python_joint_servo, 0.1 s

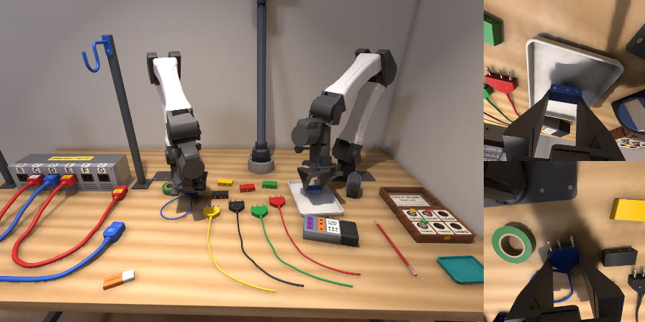R joints 25 -9 138 57 89 18, 183 -226 20, -9 -3 -100, -12 99 -2, 47. L joints 51 -22 142 49 104 58, 184 158 32, 31 1 -95, -15 99 -4, 49. Camera 860 -32 477, -89 -4 -46, -4 100 -2
right.servo_j([0.436, -0.156, 2.404, 0.988, 1.559, 0.312])
right.gripper.move(0.047)
left.servo_j([0.884, -0.382, 2.473, 0.859, 1.818, 1.017])
left.gripper.move(0.049)

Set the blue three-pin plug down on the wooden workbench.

right.servo_j([0.436, -0.142, 2.417, 0.957, 1.562, 0.312])
right.gripper.move(0.037)
left.servo_j([0.890, -0.372, 2.503, 0.813, 1.826, 1.026])
left.gripper.move(0.039)
